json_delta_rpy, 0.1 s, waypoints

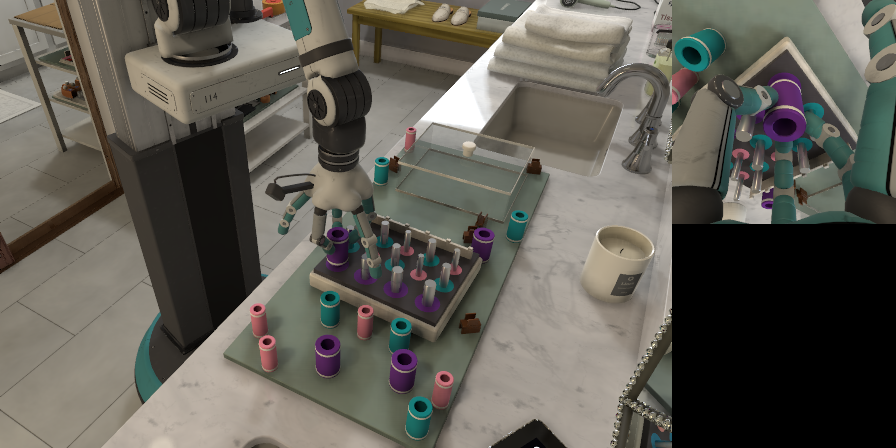R 488 -39 107, -1 0 -100, -21 98 0, 30, tips 0 -22 146, 90 -29 145, 13 18 146, -14 19 146, -90 -29 145. Base. Camera 970 -501 672, -57 54 -62, 69 73 0

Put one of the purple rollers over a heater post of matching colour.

{"arm": {"position": {"x": 0.8, "y": 0.0, "z": -5.9}, "rotation": {"roll": 0.0, "pitch": -0.1, "yaw": 0.0}, "grip": 0.10, "thumb": {"thumb_x": 0.0, "thumb_y": 13.6, "thumb_z": -7.9}, "index": {"index_x": 0.4, "index_y": -0.2, "index_z": 0.0}, "middle": {"middle_x": -8.1, "middle_y": -10.1, "middle_z": -6.0}, "ring": {"ring_x": 7.5, "ring_y": -11.0, "ring_z": -6.2}, "little": {"little_x": -0.4, "little_y": -0.2, "little_z": 0.0}}, "base": {"forward": 0.8, "left": -0.3, "turn_left": 0.0}}
